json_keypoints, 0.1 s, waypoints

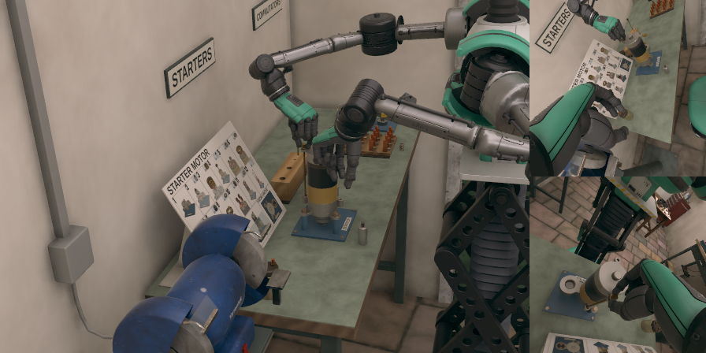R 456 -5 242, 0 0 -100, -98 21 0, 1, tips 15 34 124, 16 58 126, 6 43 74, -10 40 66, -22 39 59. L 273 370 343, 0 -1 -100, -64 77 -1, 24, tips 15 -27 124, 23 -67 125, 6 -66 125, -10 -41 66, -21 -39 60. Base. Camera 6 1592 956, 30 -85 -44, -95 -31 -5
{"right": {"points": [456.4, -4.7, 362.5, 466.7, -7.2, 242.5, 445.9, -2.7, 242.5], "thumb": [14.8, 34.4, 124.4], "index": [15.8, 58.3, 125.9], "middle": [6.1, 43.1, 74.0], "ring": [-9.7, 40.3, 66.2], "little": [-21.6, 38.8, 59.4]}, "left": {"points": [272.6, 371.0, 463.2, 258.7, 387.3, 343.1, 287.3, 353.3, 343.4], "thumb": [14.7, -27.4, 124.0], "index": [23.4, -67.2, 125.0], "middle": [6.2, -66.5, 124.7], "ring": [-9.8, -40.5, 66.0], "little": [-21.1, -39.2, 59.8]}, "base": [0.0, 0.0, 0.000]}

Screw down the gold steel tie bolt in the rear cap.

{"right": {"points": [456.5, -3.7, 362.1, 465.8, -7.3, 242.1, 446.8, -0.9, 242.1], "thumb": [15.8, 44.8, 121.4], "index": [17.4, 47.5, 122.2], "middle": [6.1, 43.1, 71.5], "ring": [-9.7, 40.3, 63.7], "little": [-20.6, 38.8, 57.4]}, "left": {"points": [273.2, 371.4, 463.7, 259.5, 387.5, 343.5, 287.7, 353.9, 343.8], "thumb": [14.5, -27.3, 124.0], "middle": [6.2, -66.6, 124.7], "little": [-20.8, -39.2, 59.9]}, "base": [0.2, 0.3, 0.000]}
